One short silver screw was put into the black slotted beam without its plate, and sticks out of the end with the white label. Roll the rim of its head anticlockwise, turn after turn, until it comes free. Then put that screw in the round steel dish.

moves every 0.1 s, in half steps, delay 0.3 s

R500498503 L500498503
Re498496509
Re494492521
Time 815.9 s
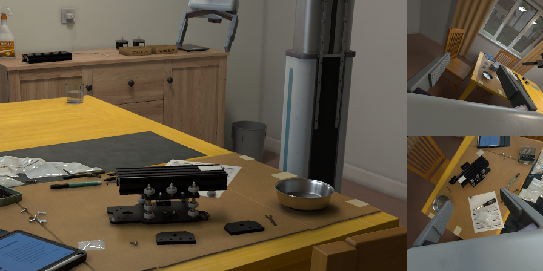C515 R503552640480573435404498527104e495448668 L694543622429507430431477568104e741514735

Re490490528
Re491488531
Re491490534
R500500503500502500460e491494531
R501508498497506498460e488508516
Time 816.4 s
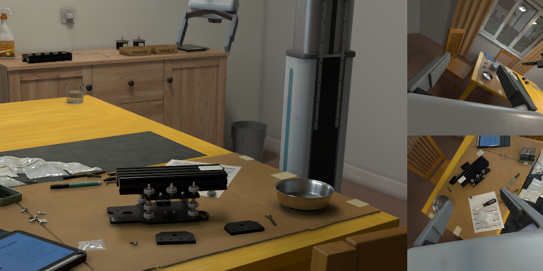C515 R503552640480573435404498527104e494447672 L694543622429507430431477568104e741514735

R499520494497512495460
R500540484493522489460
R497558475488532486460
R495574465482542484460
R494580457480546484460
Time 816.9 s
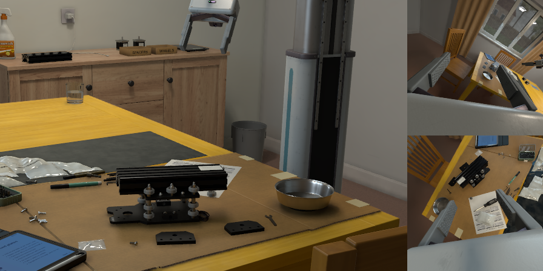C515 R503555639478573435405501532083e491448677 L694543622429507430431477568104e741514735

R497578452477548484460
R498572448476548486466
R502566446472550488500
R504556450472548490500
R505542468481536492500e548586456
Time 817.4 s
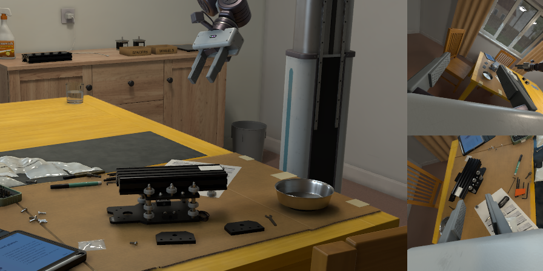C515 R501572629466567434422519559042e489476670 L694543622429507430431477568104e741514735

R503524477485524496500e546540442
R503514480488516498500e553516437
R505508481488514498500e552510441
R504506482488514498500e534510463
R505508481486518499500e522516479
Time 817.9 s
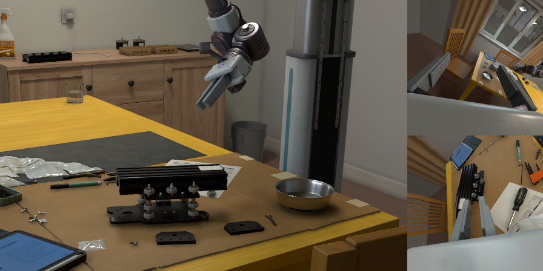C515 R502585619449558437448537577017e498499659 L694543622429507430431477568104e741514735

R508520473481528498500e523538493
R514524463473538496500e533560493
R521526461468544495500e543572491
R524522463465546495500e552570490
R528520468465544495500e555568492
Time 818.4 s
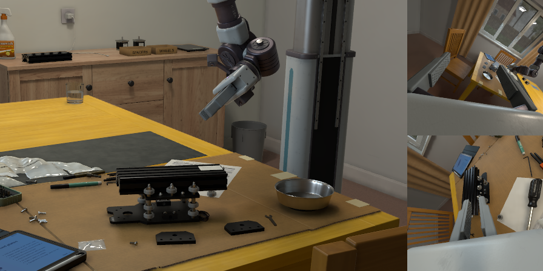C515 R504590611438550439463550578017e506504651 L694543622429507430431477568104e741513735

R532518472464544497500e562568493
R534516476463542499500
R540520478463542499500
R542524480464540500500
R542528480468536502500
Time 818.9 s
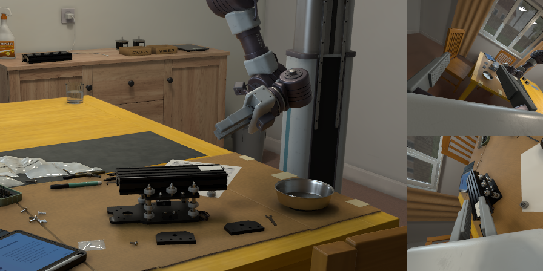C515 R510595602418536455495574567017e519521649 L694543622429507430431477568104e741514735

R532534479472530503500
R516540482476524504500e619584543
R496540489488514503500e596562540
R486536492494506501500e564536528
R483524492
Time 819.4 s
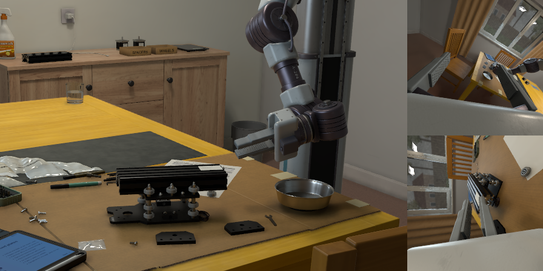C515 R519603596406524474512590543017e543541651 L694543622429507430431477568104e741514735

R488514493
R492504494
hold
hold
hold
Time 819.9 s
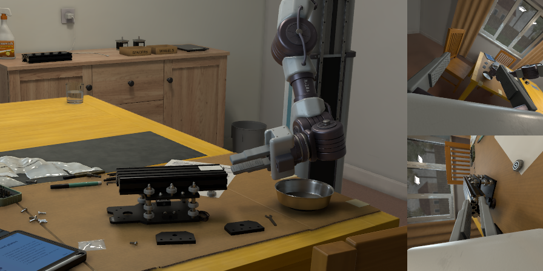C515 R516610594405522479513592538017e557550657 L694543622429507430431477568104e741514735

hold
hold
R500494503
hold
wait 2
R493498499
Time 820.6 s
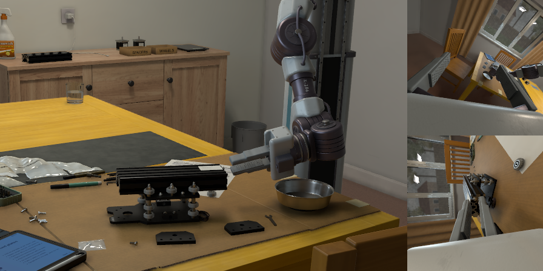C515 R516610594405523478513592538017e557550657 L694543622429507430431477568104e741514735

R490500497
R482502496
R481502495
R480502497
R484502498
R490500500
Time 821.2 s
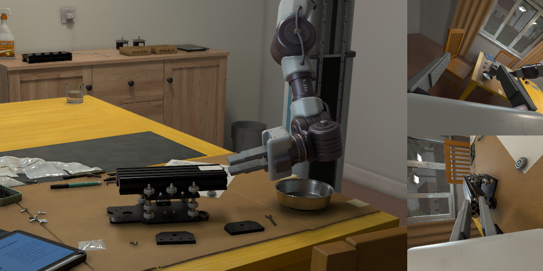C515 R515610593405522478513592538017e556550657 L694543622429507430431477568104e741514735

R494498501
hold
hold
hold
R500498503500500500490
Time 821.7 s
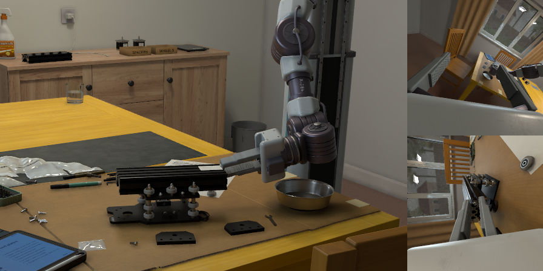C515 R511611592405522478513592538017e556550657 L694543622429507430431477568104e741514735

hold
hold
hold
hold
R499496502503500500497
R499496502528494507500
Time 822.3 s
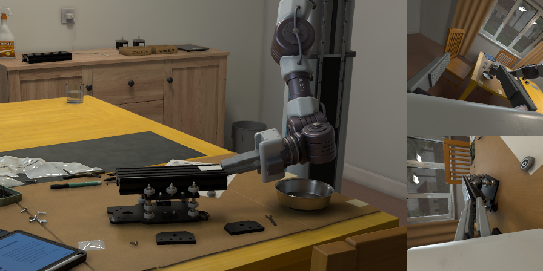C515 R511611592405523478513591538008e556550657 L694543622429507430431477568104e741514735

R499496502569484516500
R500496500601474524500
R500498500610472526500
R499498502614472527500
R500496503614472527500
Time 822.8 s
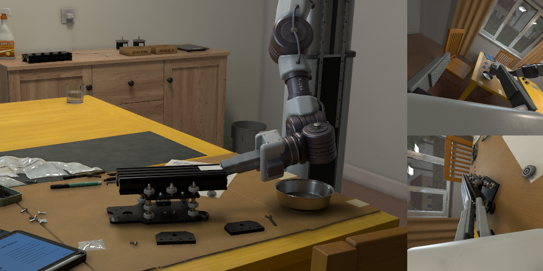C515 R511611592405522478506582557007e554549656 L694543622429507430431477568104e741514735

R500496503614472527500
R499498502614472527500
R499498502613474526500
R500498503613474526500
R500498503614474527500
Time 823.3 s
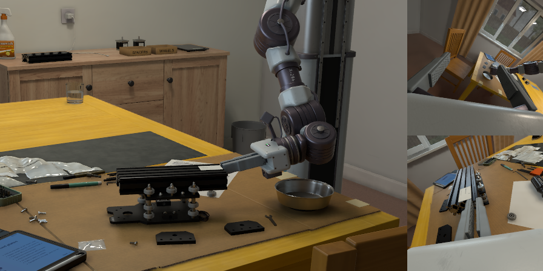C515 R511611592405522478476496597007e545544654 L694543622429507430431477568104e741514735

R500496503614472527500
R500496503613472526500
R500496503613474526500
R500496503588480521510
hold
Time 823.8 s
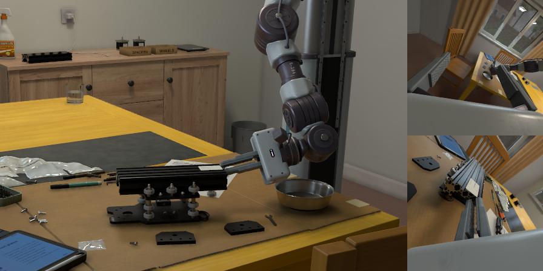C515 R511611592405522478470414541007e545542651 L694543622429507430431477568104e741514735

R500496503485504496500
R500498503433516485500
R498498503399524476500
R500500503386526473500
R499498502386526473500
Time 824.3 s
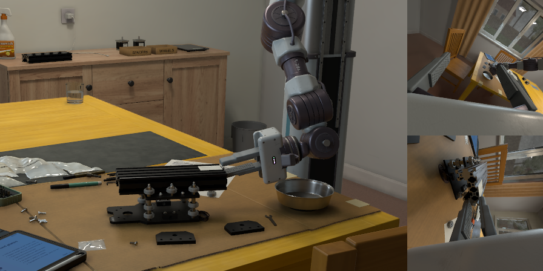C515 R511611592405523478480403487017e548541648 L694543622429507430431477568104e741514735

R500498503387526474500
R500496503387526474500
R500498503386526473500e513516513
R499498502386526473500
R498498503387526474500
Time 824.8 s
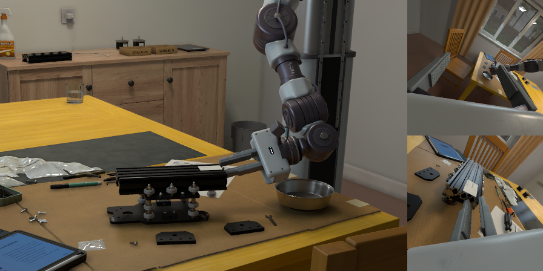C515 R511611592405523478469439573017e544542651 L694543622429507430431477568104e741514735

R500498503386528473500
R502498501386528473500
R502496501387528474500
R500496503386526476500
R500496503411520480490
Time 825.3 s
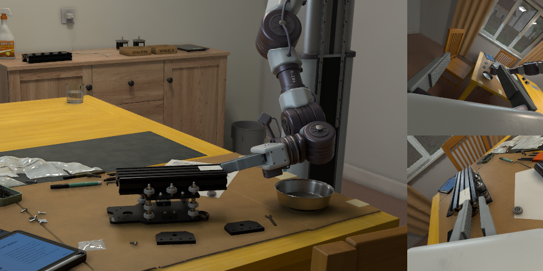C515 R511611592405523478487535593017e548546655 L694543622429507430431477568104e741514735

hold
R499498502513496503500
R499498502566484517500
R499496502601476524500
R499496502613474526500
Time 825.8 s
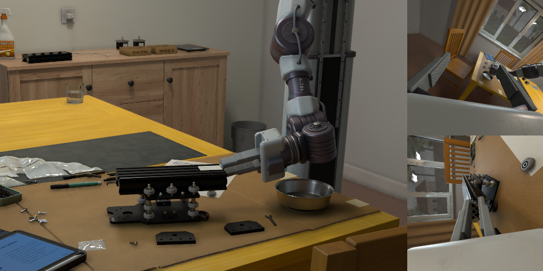C515 R511611592405523478513591540012e556549657 L694543622429507430431477568104e741514735

R499496502614472527497
R499496502614472527500
R499496502614472527500
R500498503614472527500
R500498503614472527500
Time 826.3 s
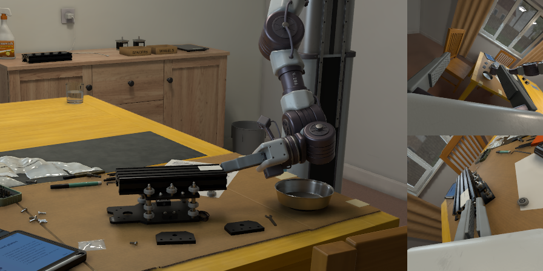C515 R511611592405523478487536592007e548546655 L694543622429507430431477568104e741514735

R500498503611474527500
R499496502613474526500
R500496503614474527500
R500498503614472527500
R500498503613474526500e521496486
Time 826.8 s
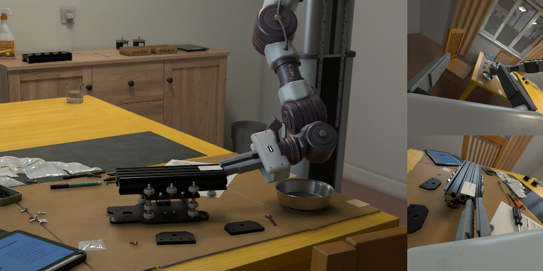C515 R511611592405522478469440574007e545543652 L694543622429507430431477568104e741514735

R500496503589480520500
R500496503545490510500
R500496503513496503500
hold
hold
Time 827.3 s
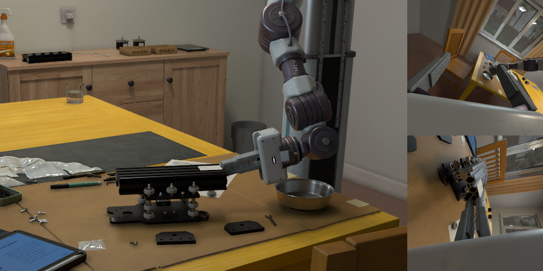C515 R511611592405523478480403487007e547541649 L694543622429507430431477568104e741514735

R500496503499500502500
hold
R500496503499500502510
R500496503496500499500
R500496503472506493500
